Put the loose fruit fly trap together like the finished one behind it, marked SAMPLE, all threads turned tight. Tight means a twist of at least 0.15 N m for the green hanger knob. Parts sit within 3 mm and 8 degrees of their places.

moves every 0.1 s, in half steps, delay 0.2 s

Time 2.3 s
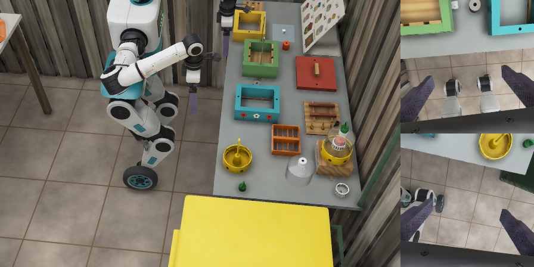C552 R490816543500600500496500400128e421775526 L523834645500600500496500400128e502778716

hold
B500500498
B500500491
B500500482
B500500473
R499500498 L499500498 B500500464
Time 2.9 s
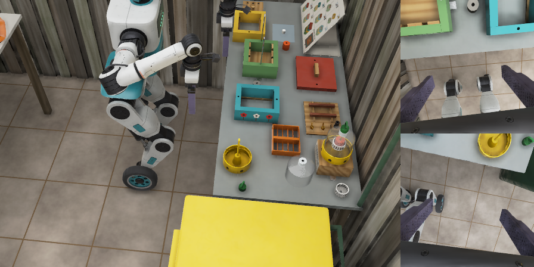C552 R488816542500600500494500400128e420775526 L523834643500600500494500400128e503778715

B500500456
B500500449
R497500500 L500500497 B500500442
B500500436
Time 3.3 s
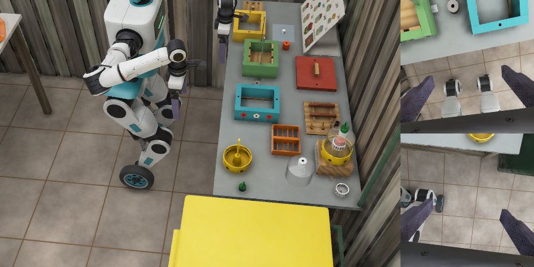C552 R473816534500600500483500401128e406775526 L521834630500600500483500401128e508778706

B500500431
B500500426
B500500423
R499500498 B500500420
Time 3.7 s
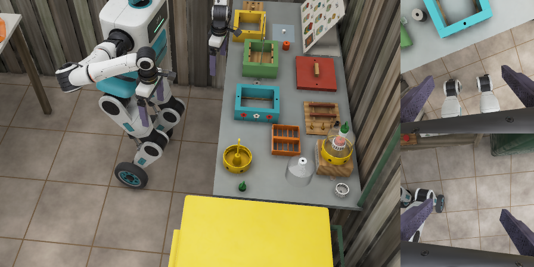C552 R447816524500600500464500407128e381775530 L513834609500600500464500407128e515778687

B500500419
B500500418
B500500419
B500500421
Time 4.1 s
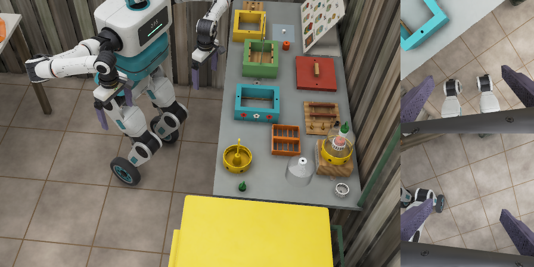C552 R414816520500600500442500418128e351775541 L498834587500600500442500418128e519778661

B500500424
B500500427
B500500431
B500500436
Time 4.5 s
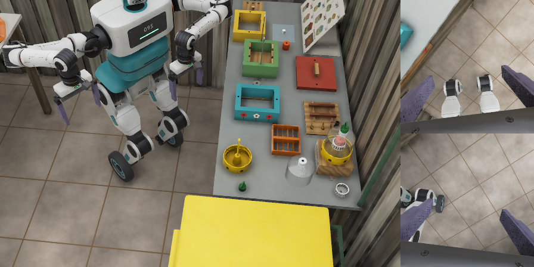C552 R381816524500600500425500434128e324776560 L479834569500600500424500434128e517778636

B500500443
B500500450
R503500500 B500500457
L501500502 B500500465
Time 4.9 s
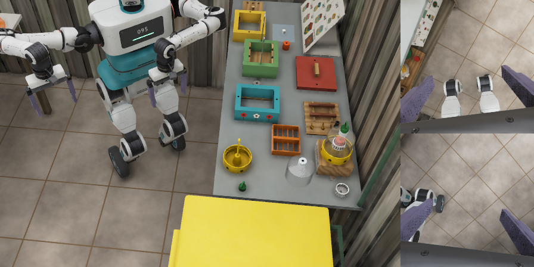C552 R356816533500600500414500450128e307776579 L461834559500600500414500450128e510778617

B500500474
B500500483
R502500499 L503500500 B500500492
B504500497
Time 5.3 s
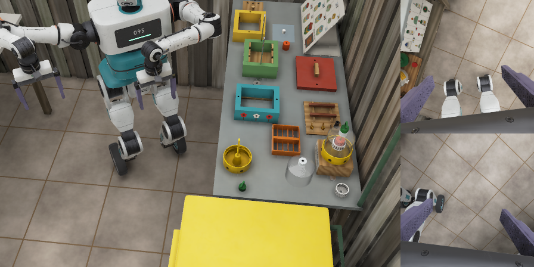C552 R345816539500600500409500458128e299775592 L451834555500600500409500458128e505778606

B512500497
B523500494
B534500491
L500502497 B543499488
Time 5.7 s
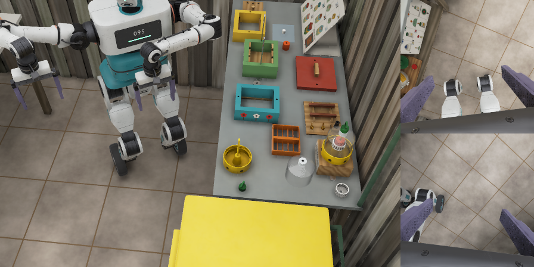C552 R344816537500600500409500460128e299775592 L451834552500600500408500460128e506778603

B551499485
B558499483
B563499482
B566499481
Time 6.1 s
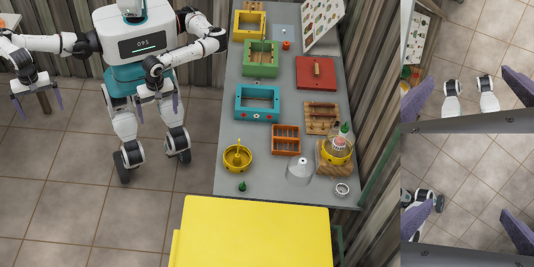C552 R347816522500600500407500463128e303775579 L454834532500600500407500463128e511778584

B567499481
R500500500 B566499481
B563499482
B559499483
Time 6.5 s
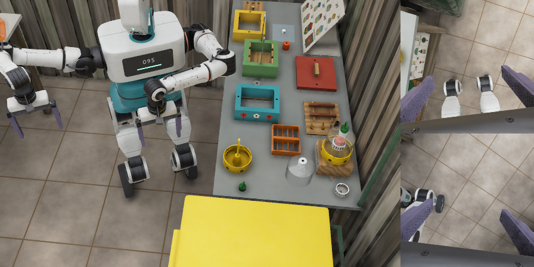C552 R351816499500600500405500469128e310775560 L458834503500600500405500469128e517778552

B553499485
B546499487
B537500489
B527500492
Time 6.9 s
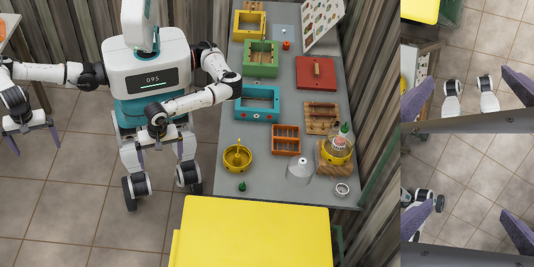C552 R353816479500600500404500473128e315775541 L460834478500600500404500473128e521778523

B516500496
hold
hold
L503500503 B500500500
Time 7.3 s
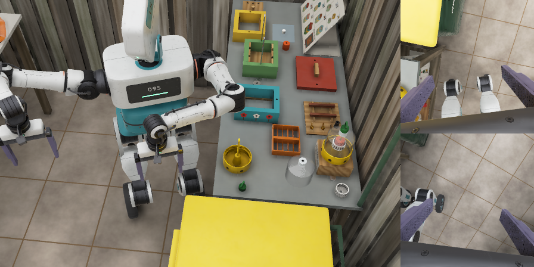C552 R353816471500600500403500475128e317775532 L461834467500600500403500475128e523778508

L514502501502504499500
L533508501503508497496
L562512507505516496500
L584514512506522495492
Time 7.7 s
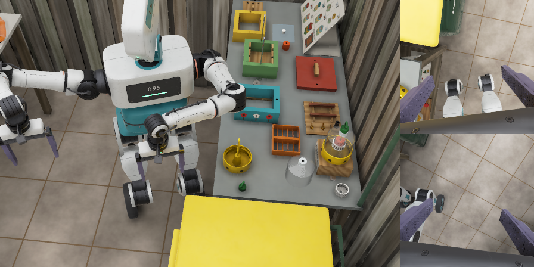C552 R353816471500600500403500475128e317775532 L463834468501600501403501477128e524778508

L600516511509526495500
L606518512509528495497e565512526
L606520512508530493500e563510530
L607518513509528492496e557508532
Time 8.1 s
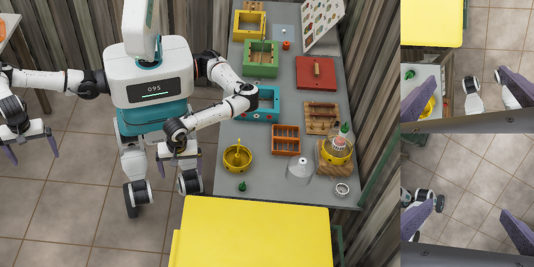C552 R353816471500600500403500475128e317775532 L481838470504600505400505494117e535781511

L607518513509528492500e553496536
L606518512508528493497e548494537
L606518512508528493500e547504536
L607520510509528492496e543512534
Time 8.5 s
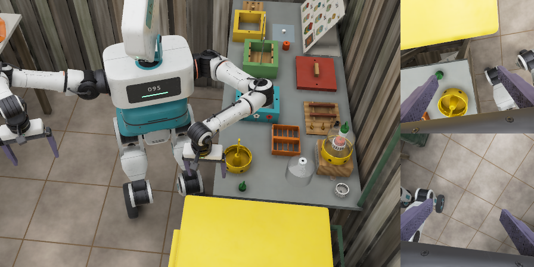C552 R353816471500600500403500475128e317775532 L505842473511599509402509516110e549782519

L607520510509528492500e541512536
L606518512508528493497
L606518512506530492500
L607520510508530491496
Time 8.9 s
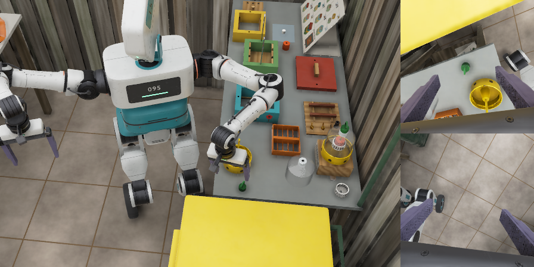C552 R353816471500600500403500475128e317775532 L528846475517598512408512537103e559784527

L606518509509528492500
L606518509508528493497e527506537
L607518510508528493500
L607516510506528492496
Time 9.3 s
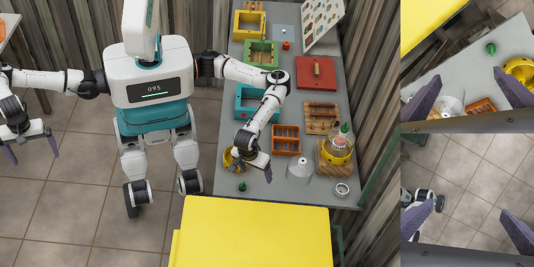C552 R353816471500600500403500475128e317775532 L551850477525596514419513557096e566788535

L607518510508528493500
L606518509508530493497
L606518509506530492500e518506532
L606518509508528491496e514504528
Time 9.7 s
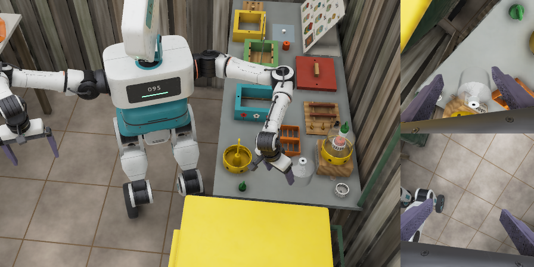C552 R353816471500600500403500475128e317775532 L575854480532594513433513574089e572790543

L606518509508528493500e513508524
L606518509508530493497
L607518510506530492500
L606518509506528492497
